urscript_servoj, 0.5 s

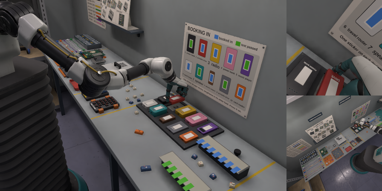R joints 10 51 74 37 -54 22, 454 -629 59, 0 0 -100, 86 -50 0, 78, tips 15 1 125, 23 94 127, 6 94 126, -10 43 56, -22 42 51. Torso joints 376. Base. Camera -514 -957 634, 77 41 -49, 47 -88 1
servoj([0.1761, 0.8958, 1.2947, 0.6455, -0.9384, 0.3924])
rq_move(47)
set_thumb([0.015, 0.001, 0.125])
set_index([0.023, 0.094, 0.127])
set_middle([0.006, 0.094, 0.126])
set_ring([-0.010, 0.043, 0.056])
set_little([-0.022, 0.042, 0.051])
set_torso([0.376])
set_base([0.000, 0.000, 0.0000])

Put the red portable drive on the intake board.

servoj([0.1670, 0.8211, 1.2768, 0.3847, -0.8870, 0.4739])
rq_move(86)
set_thumb([0.016, 0.035, 0.123])
set_index([0.023, 0.088, 0.128])
set_middle([0.007, 0.073, 0.123])
set_ring([-0.010, 0.043, 0.055])
